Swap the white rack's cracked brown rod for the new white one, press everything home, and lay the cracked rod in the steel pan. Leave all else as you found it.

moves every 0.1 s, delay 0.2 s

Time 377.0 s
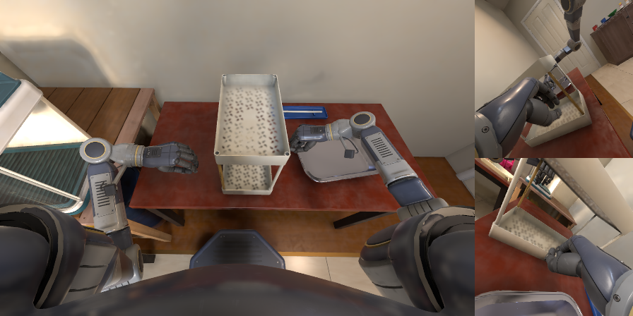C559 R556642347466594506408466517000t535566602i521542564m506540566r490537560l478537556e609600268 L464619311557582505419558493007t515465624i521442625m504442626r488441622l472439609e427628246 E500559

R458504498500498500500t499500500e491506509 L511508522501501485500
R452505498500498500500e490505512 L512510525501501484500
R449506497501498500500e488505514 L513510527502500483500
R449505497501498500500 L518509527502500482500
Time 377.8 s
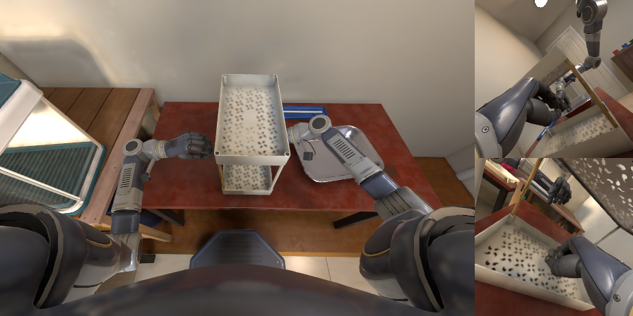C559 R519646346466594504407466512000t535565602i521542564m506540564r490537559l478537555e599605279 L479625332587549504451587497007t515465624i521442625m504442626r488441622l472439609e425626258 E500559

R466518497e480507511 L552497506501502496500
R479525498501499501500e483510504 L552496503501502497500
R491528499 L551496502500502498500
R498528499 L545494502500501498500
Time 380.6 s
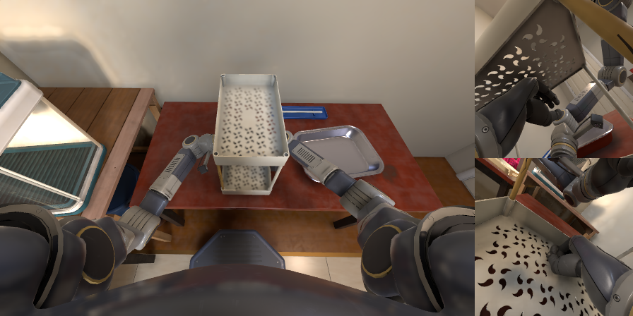C559 R501666346464593502407464511000t534572596i520543563m506540564r490537559l478537555e586612283 L520617338595532498468595499008t515465624i521442625m504441625r488441622l472439609e432624273 E500559

Rt494475517 L498489486
R501521493t493474517 L498489512
Rt492474518i499501500 L498489517
R502523499t493473517i499501500 L498490490e491501492
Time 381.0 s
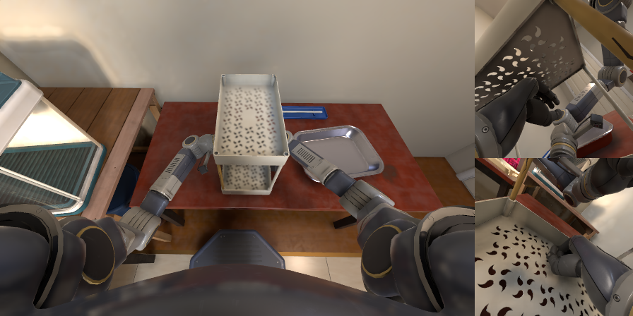C559 R501666346464593502407464511000t534571597i520544563m506540564r490537559l478537555e586612283 L520617337595532498468595499007t515465624i521442625m504442625r488441622l472439609e432624273 E500559

Rt494473517i499501500 L498490486
R501522493 L497489513
Rt492472518 L497489517
R502523499i500501500 L498490490m500499500
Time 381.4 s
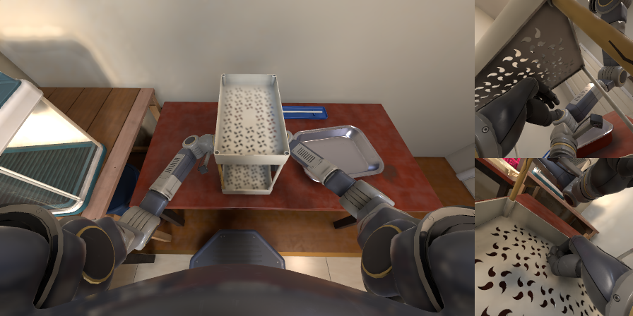C559 R501666346464593502407464511000t533570597i519545562m506540564r490537559l478537555e586612284 L520617338595532499468595499007t515465624i521442625m504442625r488441622l472439609e432624273 E500559

R502524499 L498489486
R501523492i500501500 L497489512
R501523492t493473517 L497489516
R502524499 L498490490e491501492
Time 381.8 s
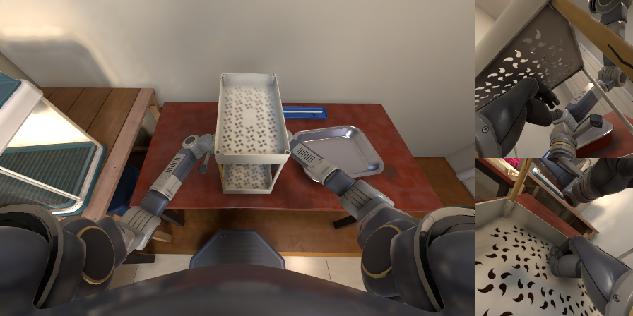C559 R501666346464593502407464511000t532569598i519546561m506540564r490537559l478537555e586612283 L520617337595532498468595499008t515465624i521442625m504442625r488441622l472439609e432624273 E500559

Ri499500500 L498489486
R501524492t496474517 L497490512
L497489516
R502524499i500501499e494503501 L498490490
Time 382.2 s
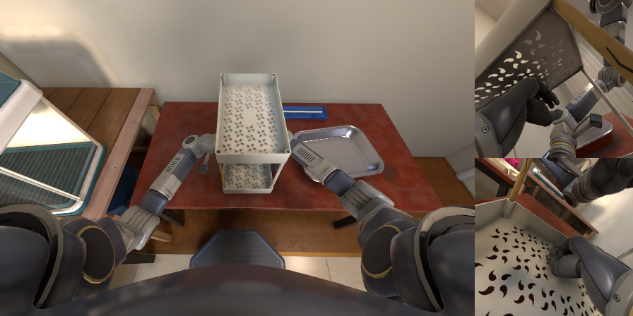C559 R501666346465594502407465511000t532568598i519546560m506540564r490537559l478537555e586612283 L520617337595532498468595499008t515465624i521442625m504442625r488441622l472439609e431624273 E500559

R502524499e494503501 L498489486
R501524492t497474517i500500499e496507492 L498490512m500501500
Ri500499500e495508491 L498489516
R502524498t498475517 L498490490
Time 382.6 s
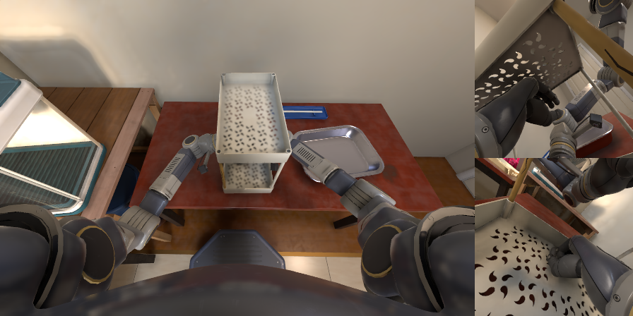C559 R501666346465594502407465511000t532568599i519547560m506540564r490537559l478537555e587611284 L520617337595532498468595499008t515465624i521442625m504442625r488441622l472439609e432624273 E500559

L498489486
R501524492t499475517 L497490513
R500523491 L498490516e489488524
R502524498 L499490490
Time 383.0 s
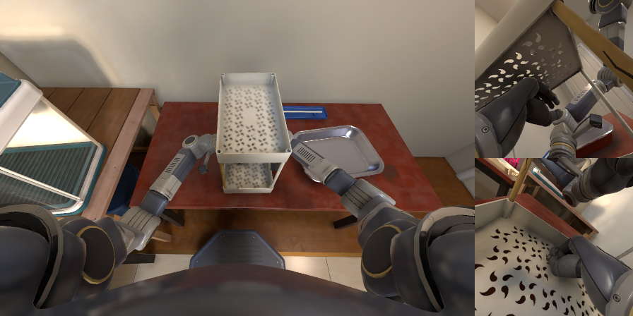C559 R501666346465594502407465511000t532569599i519546560m506540564r490537559l478537555e586611284 L520617337595532499468595499007t515465624i521442625m504442625r488441622l472439609e432624273 E500559

R502524499 L499490485
R500523492t499474517 L498490512
L498490516m500499499
R501523498t499473517 L499490489
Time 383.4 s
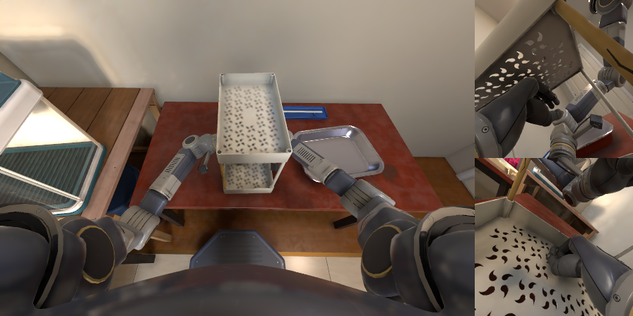C559 R501666346465594502407465511000t533569598i519546560m506540564r490537559l478537555e586612284 L520617337595532499468595499007t515465624i521442625m504442625r488441622l472439609e431624273 E500559

Rt501473517 L499490486
R501523492 L498490513e489488522
R500522491t496473517 L498490516m500500501
R502523499t497472517 L499490489
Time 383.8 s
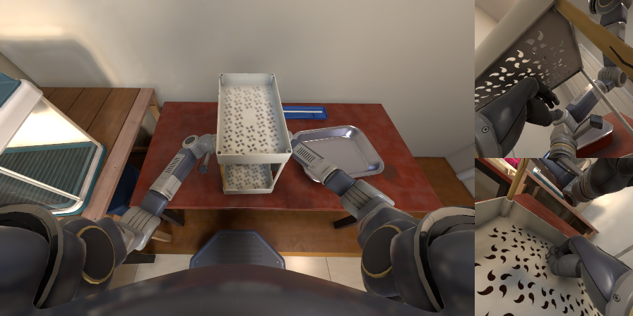C559 R501666346465593502407465511000t535569598i519546560m506540564r490537559l478537555e586612284 L520617337595532499468595499008t515465624i521442625m504442624r488441622l472439609e431624273 E500559

R502523500t499472517 L499490486
R501523493 L498490512
Rt495472518i500500501 L498490516
R502523499t497472517 L499490490
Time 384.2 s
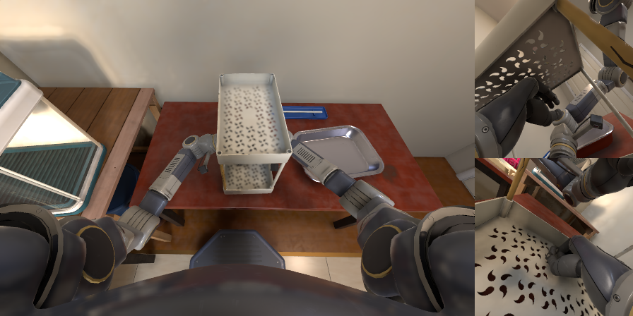C559 R501666346465593502407464511000t534569598i519546560m506540564r490537559l478537555e586612283 L520617337595532499468595499008t515465624i521442625m504442625r488441622l472439609e431624273 E500559

R502523499t498472517 L498490486
R500523492 L497490512e489489521
L498490516
R502523498t497471517 L499490489
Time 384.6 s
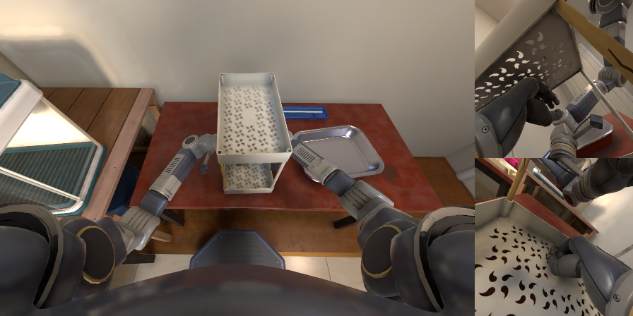C559 R501666346464593502407464511000t533569598i519546560m506540564r490537559l478537555e586612283 L520617337595532499468595499008t515465624i521442625m504442625r488441622l472439609e431624273 E500559

R502524499 L499490486
R501523492e497506493 L498490512
Rt495472518 L498490516
R502524499 L499490490
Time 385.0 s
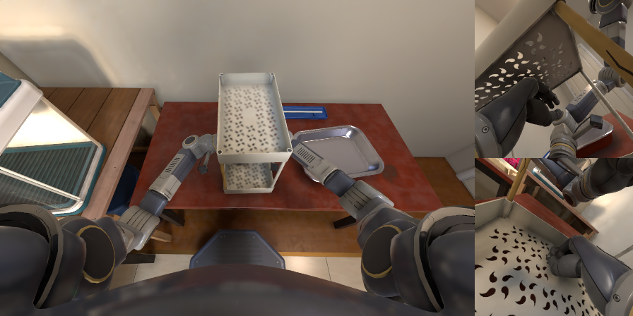C559 R501666346465593502407465511000t533568598i519546560m506540564r490537559l478537555e586612284 L520617337595532499468595499008t515465624i521442625m504442625r488441622l472439609e431624273 E500559

R502524500t499472517 L498490486
R500523492 L497490512e489489521
R500523490t496473517 L497490522
R500524493t498473517 L498490507
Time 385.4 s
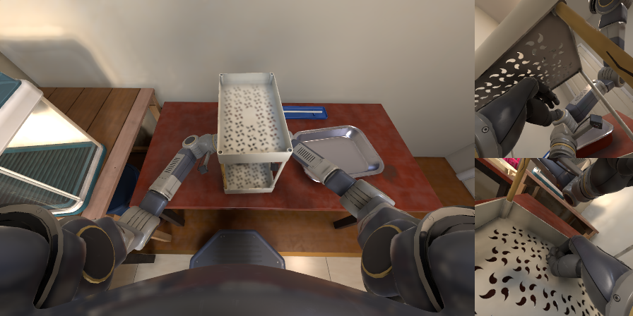C559 R501666346465594502407465511000t533568598i519546560m506540564r490537559l478537555e586612284 L520617337595532499468595499008t515465624i521442625m504442625r488441622l472439609e431624273 E500559

R501524497 L498489493
Rt500473516i500501500 L499490492
Rt499473517 L499490495
hold
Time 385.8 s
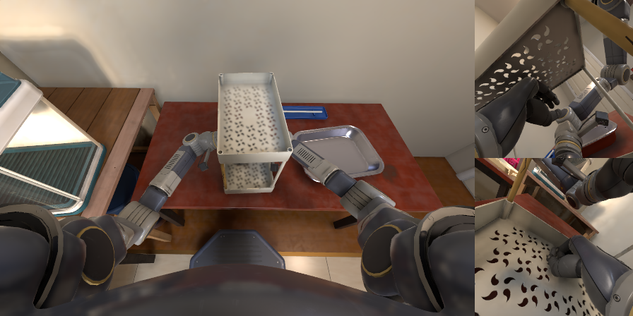C559 R501666345464593501407465510000t535568598i519546560m506540564r490537559l478537555e586612283 L519617338595532500468595498008t515465624i521442625m504442625r488441622l472439609e431624272 E500559

Rt497474517
R501523495 L499490502
R501523493t496474517 L498489511m501501500
R501523496 L499489505
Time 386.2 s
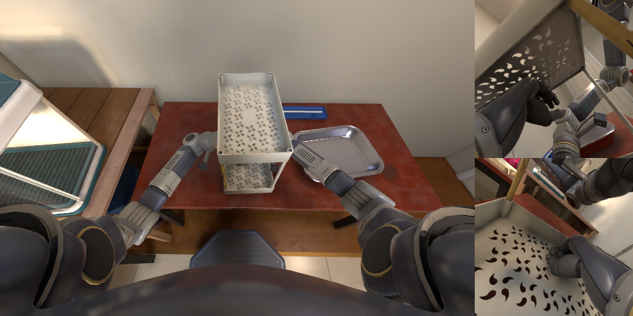C559 R501666345465593501407465510000t535568598i519546560m506540564r490537559l478537555e586612283 L519617338595532498468595498008t515465624i521442625m504442625r488441622l472439609e431623273 E500559

R503523502 L502489487
R502523500 L501489491
R500523491 L498489517e490486527
Rt495475517 L498488519m500499500
